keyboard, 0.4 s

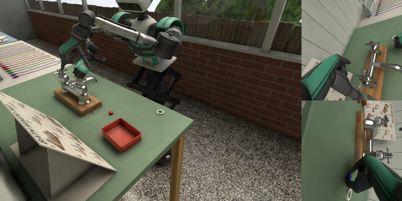R -470 516 997, -61 79 -9, 15 1 -99, 10, tips 15 28 124, 15 62 126, 6 45 63, -10 42 56, -22 42 51. L -348 313 739, 0 100 0, 100 0 7, 70, tips 16 12 123, 15 -102 125, 6 -43 74, -10 -40 66, -21 -39 60. Base. Camera 1380, -2 56 83, 100 4 0

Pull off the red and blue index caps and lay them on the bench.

R> z6 thumb 0 -6 0 index -1 7 0 middle 0 0 1 ring 0 -1 1
